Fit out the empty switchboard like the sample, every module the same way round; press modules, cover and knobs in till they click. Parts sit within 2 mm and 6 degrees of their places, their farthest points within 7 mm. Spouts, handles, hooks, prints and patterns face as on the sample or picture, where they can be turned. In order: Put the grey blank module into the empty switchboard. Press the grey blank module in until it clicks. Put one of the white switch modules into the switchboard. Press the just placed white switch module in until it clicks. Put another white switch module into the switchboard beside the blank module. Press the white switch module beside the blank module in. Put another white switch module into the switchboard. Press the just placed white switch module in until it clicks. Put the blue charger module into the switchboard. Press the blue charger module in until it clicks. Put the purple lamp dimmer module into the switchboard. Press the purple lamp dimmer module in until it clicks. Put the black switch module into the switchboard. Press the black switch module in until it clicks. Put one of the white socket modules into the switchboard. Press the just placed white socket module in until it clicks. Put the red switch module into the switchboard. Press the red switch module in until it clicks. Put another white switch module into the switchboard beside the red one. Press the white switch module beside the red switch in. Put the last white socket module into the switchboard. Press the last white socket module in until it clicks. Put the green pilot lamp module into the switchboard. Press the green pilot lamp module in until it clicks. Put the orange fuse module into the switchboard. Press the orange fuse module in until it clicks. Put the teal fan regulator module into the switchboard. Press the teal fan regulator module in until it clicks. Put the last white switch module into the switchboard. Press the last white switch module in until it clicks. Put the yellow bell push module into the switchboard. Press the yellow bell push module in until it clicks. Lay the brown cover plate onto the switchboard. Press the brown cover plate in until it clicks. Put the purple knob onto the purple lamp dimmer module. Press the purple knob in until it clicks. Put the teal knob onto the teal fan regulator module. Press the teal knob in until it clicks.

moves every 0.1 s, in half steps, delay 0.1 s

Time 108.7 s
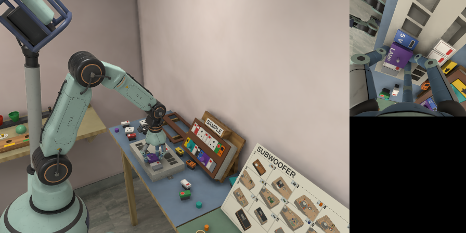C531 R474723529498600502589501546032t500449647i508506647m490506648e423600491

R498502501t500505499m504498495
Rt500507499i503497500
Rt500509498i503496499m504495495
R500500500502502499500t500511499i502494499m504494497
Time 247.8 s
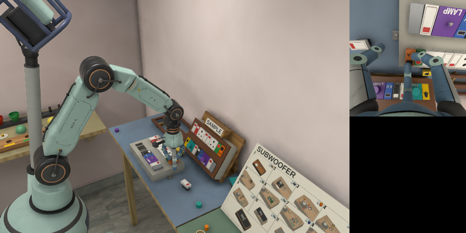C531 R493721521500600502493498600046t500439647i515507645m487507644e431605491

R501544497i500503504
R501536497i498505504m493505506
R501504497i500506505m491507507
R501480497i500507505m489509507
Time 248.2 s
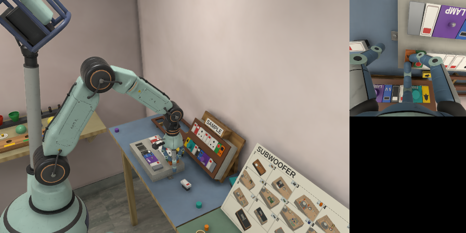C531 R493723521500600502493498600041t500439647i511505643m490505643e432605491

R502478499
Ri504498500m500499499
hold
Rm504496498
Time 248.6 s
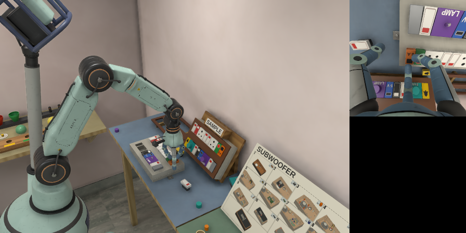C531 R493719521499600501494499600051t500439647i512511648m481513649e430604490

Rt500513500i495496500m489506499
Rt500531500m486508501
Rt500521504m482510503
Rt500518503m480511502
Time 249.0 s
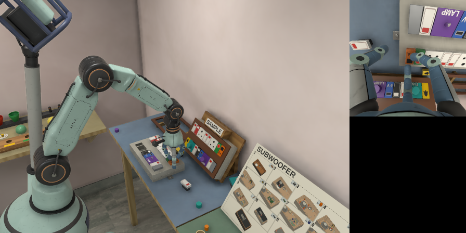C531 R493719521499600501494499600043t500452647i511506647m476514647e430604490

Rt500519500m481511500
Rt500524497m483510498
Rt500520496m486508497
hold
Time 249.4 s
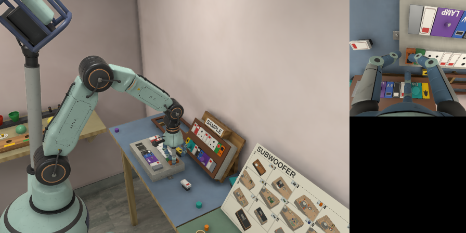C531 R493719521499600501494499600039t500483648i509505647m452528648e430604490

Rt500504499
hold
hold
R505480496
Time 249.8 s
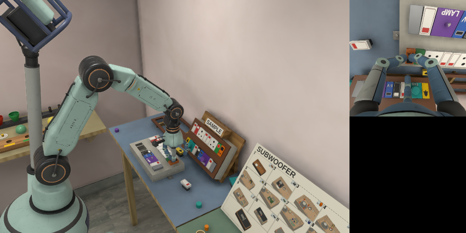C531 R493719521499600501494499600040t500490647i509505647m446531647e430604490

R514460486500504500500
R538456459502510499500
R561464433504516500500
R578480415505520502500
